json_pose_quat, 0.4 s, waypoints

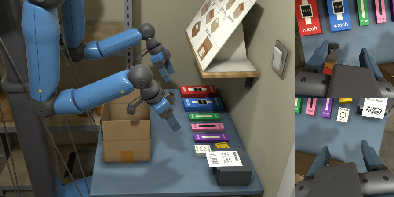R 428 -194 196, 47 17 -86, 34 -94 0, 70. L 462 195 169, 46 -14 -87, -31 -95 -1, 70. Base. Camera 311 -1073 834, 4 85 -53, 100 -4 1
{"right": {"position": [0.428, -0.194, 0.196], "rotation": [0.045, -0.951, -0.169, -0.256], "gripper": 0.070}, "left": {"position": [0.462, 0.195, 0.169], "rotation": [0.034, 0.956, -0.154, 0.248], "gripper": 0.070}, "base": [0.000, 0.000, 0.000]}

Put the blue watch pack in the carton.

{"right": {"position": [0.429, -0.194, 0.196]}, "left": {"position": [0.594, 0.173, 0.072], "rotation": [-0.015, 0.968, -0.095, 0.232], "gripper": 0.094}}
